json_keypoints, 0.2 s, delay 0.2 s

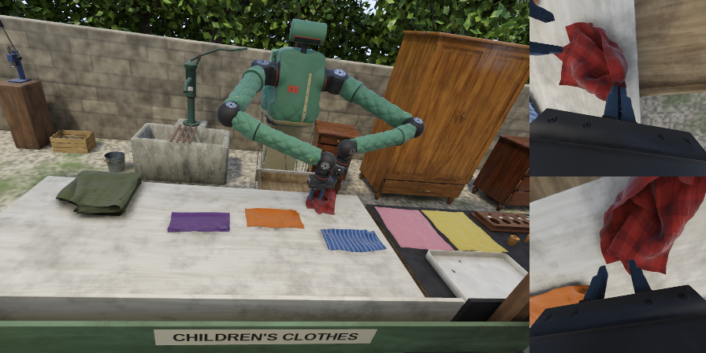R 766 28 864, -9 0 -100, 3 100 0, 38. L 664 137 883, 9 -17 -98, -93 35 -15, 2. Base. Camera 1838 -406 1565, -86 14 -48, 9 99 12
{"right": {"points": [776.8, 27.8, 983.9, 765.5, -1.0, 864.4, 767.2, 56.9, 864.3]}, "left": {"points": [652.9, 157.9, 1001.2, 653.3, 141.1, 881.8, 673.9, 133.3, 885.1]}, "base": [0.0, 0.0, 0.000]}

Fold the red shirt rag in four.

{"right": {"points": [791.7, 38.6, 993.0, 778.0, 10.8, 873.9, 782.2, 65.6, 873.3]}, "left": {"points": [637.1, 150.2, 999.8, 654.4, 141.8, 881.0, 670.4, 130.8, 885.8]}}
